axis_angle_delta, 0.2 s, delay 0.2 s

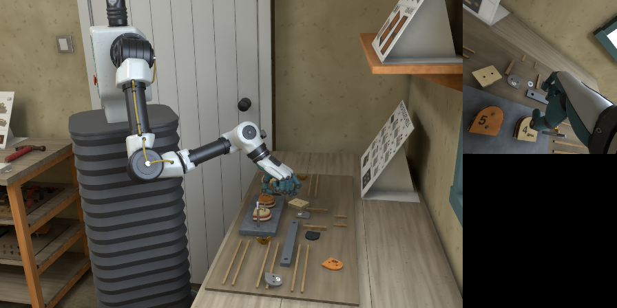R 385 -405 899, 0 0 -100, 76 -65 0, 30, tips 16 16 107, 16 78 108, 6 43 74, -10 40 66, -21 39 59. Base. Camera -143 -1591 1486, 28 90 -32, 95 -31 -4

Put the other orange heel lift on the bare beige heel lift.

position: 1.1 -11.6 0.2; rotation: -0.02 -0.01 -1.00 9.3; gripper: 3.0; thumb: 0.0 0.0 0.0; index: 0.0 0.0 0.0; middle: 0.0 0.0 -0.1; ring: 0.0 0.0 0.0; little: 0.0 0.0 0.0
base: 0.0 0.0 0.0
